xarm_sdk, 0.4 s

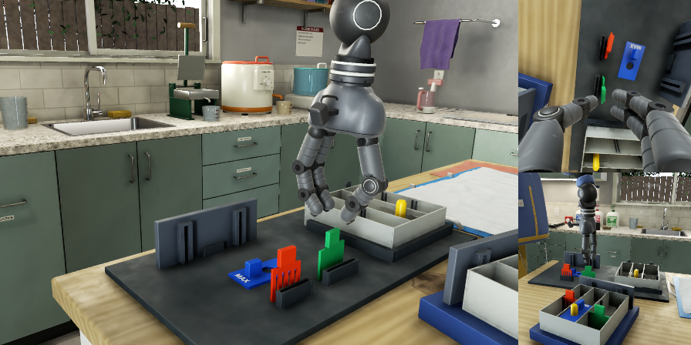R 750 -138 127, -3 7 -100, -43 90 7, 23, tips 0 -23 177, 15 22 178, -15 22 178. Camera 414 -683 333, 35 90 -25, 93 -36 2
arm.set_servo_cartesian([750.3, -138.0, 127.0, 175.9, 0.2, -154.2])
arm.set_gripper_position(128)
arm.move_thumb(0.0, -23.2, 176.8)
arm.move_index(15.2, 22.5, 178.3)
arm.move_middle(-15.2, 22.1, 178.1)

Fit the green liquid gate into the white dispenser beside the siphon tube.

arm.set_servo_cartesian([748.9, -138.5, 123.0, 175.8, 0.0, -154.2])
arm.set_gripper_position(127)
arm.move_thumb(0.0, -23.5, 176.8)
arm.move_index(15.2, 22.6, 178.3)
arm.move_middle(-15.2, 21.7, 178.0)
